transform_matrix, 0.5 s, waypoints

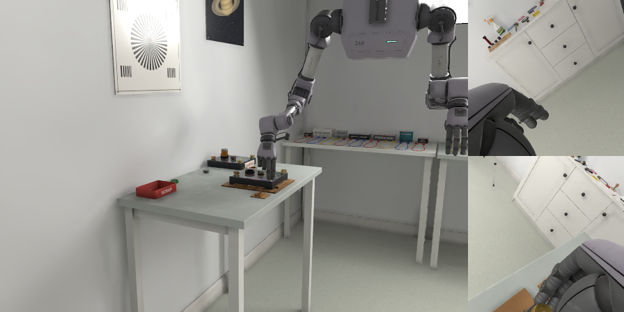R 330 -347 62, 0 0 -100, 94 33 0, 15, tips 15 31 125, 22 61 126, 5 62 126, -12 43 56, -28 40 51. L 310 280 215, 0 0 -100, -100 0 0, 96, tips 15 12 123, 26 -105 124, 5 -107 125, -16 -106 122, -40 -102 103. Base. Camera 1770 181 434, -88 -43 -19, -43 90 0
right matrix: -0.331 0.944 -0.002 0.330 0.944 0.331 -0.003 -0.347 -0.002 -0.003 -1.000 0.062; gripper: 0.015; thumb: 0.015 0.031 0.125; index: 0.022 0.061 0.126; middle: 0.005 0.062 0.126; ring: -0.012 0.043 0.056; little: -0.028 0.040 0.051
left matrix: 0.000 -1.000 0.000 0.310 -1.000 0.000 0.000 0.280 0.000 0.000 -1.000 0.215; gripper: 0.096; thumb: 0.015 0.012 0.123; index: 0.026 -0.105 0.124; middle: 0.005 -0.107 0.125; ring: -0.016 -0.106 0.122; little: -0.040 -0.102 0.103
base: 0.000 0.000 0.000

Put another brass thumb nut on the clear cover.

right matrix: 0.647 0.762 0.005 0.333 0.762 -0.647 -0.016 -0.347 -0.009 0.014 -1.000 0.061; gripper: 0.001; thumb: 0.017 0.046 0.120; index: 0.021 0.053 0.123; middle: 0.005 0.053 0.123; little: -0.027 0.039 0.051
